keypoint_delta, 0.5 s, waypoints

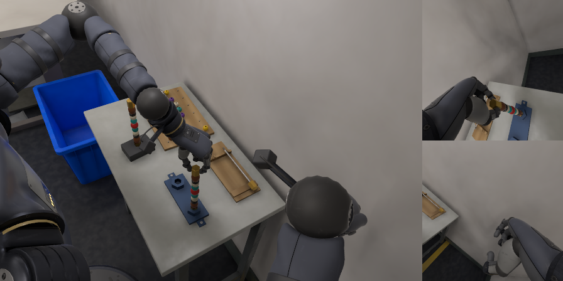R 216 509 267, 0 100 0, 78 0 62, 21, tips 16 22 106, 17 73 107, 6 44 74, -10 40 66, -22 39 59. L -1 672 511, 1 100 3, -98 0 20, 6, tips 16 -32 124, 16 -63 125, 6 -44 67, -10 -40 60, -21 -39 54. Base. Camera 895, 5 74 67, 100 -6 0

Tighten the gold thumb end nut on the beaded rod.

R501501499502499503495499497t500501500i501500500m500500499r500500499l501499500 L501500501512500509486501488t500489496i502512497m500500496r500499498l500499497
